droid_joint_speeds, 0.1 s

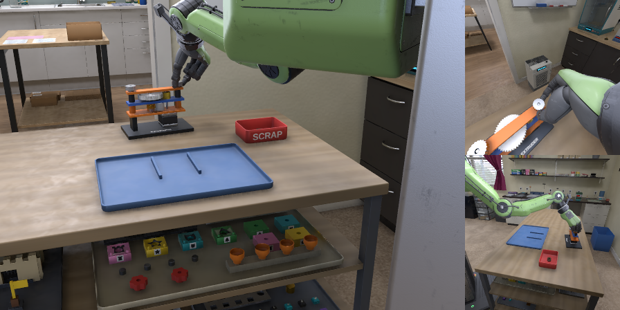R joints 36 31 67 -76 88, 640 -499 985, 47 11 -88, 0 -99 -12, 11, tips 10 29 124, 16 66 125, 7 44 64, -10 41 56. Torso joints 785. Base. Camera -136 445 1245, 51 -78 -36, -84 -54 -1

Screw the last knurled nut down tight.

[0.00, 0.00, -0.01, 0.01, 0.00, 0.84, 0.004, -0.010, 0.000, 0.000, 0.000, 0.000, 0.000, 0.000, 0.000, 0.000, 0.000, 0.000, 0.000, 0.000, 0.000, 0.00]
